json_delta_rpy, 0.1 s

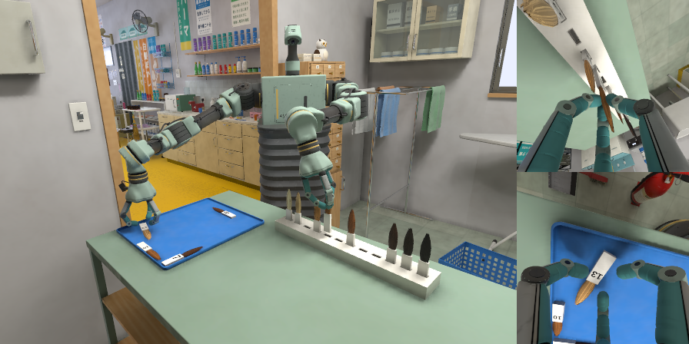R 552 -523 24, 0 1 -100, -53 85 1, 44, tips 0 -30 133, 25 15 132, -26 15 132. L 666 58 135, 21 29 -93, -73 69 5, 5, tips 0 13 146, 8 -4 146, -8 -4 146. Base. Camera 1498 -82 487, -95 -6 -29, -5 100 -3

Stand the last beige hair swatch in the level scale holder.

{"right": {"position": {"x": 0.1, "y": 0.4, "z": -0.3}}, "left": {"position": {"x": -0.2, "y": -0.3, "z": 0.3}, "grip": 0.00}}
